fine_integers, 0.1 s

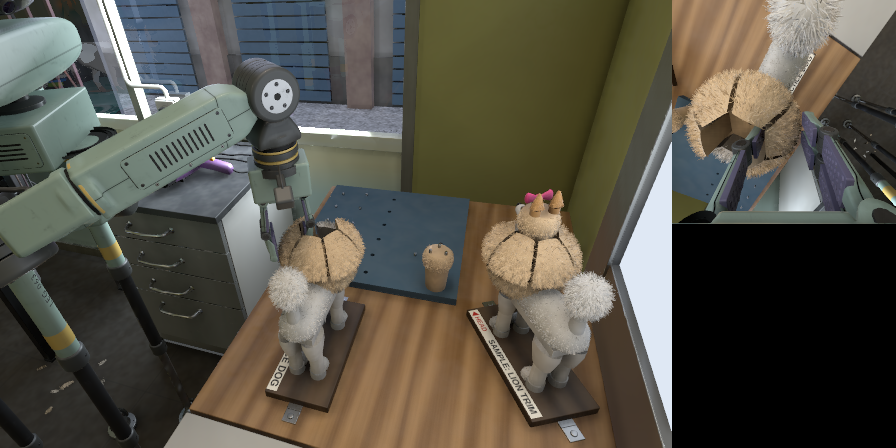R 601 -201 221, 0 1 -100, -99 -13 0, 45. Base. Camera 664 -747 631, 2 82 -57, 100 -7 -7
60064,-20087,22053,-23563,20700,49,4456,0,0,0

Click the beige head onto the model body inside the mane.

60215,-20034,26043,-23740,20496,41,4455,13,-2,0
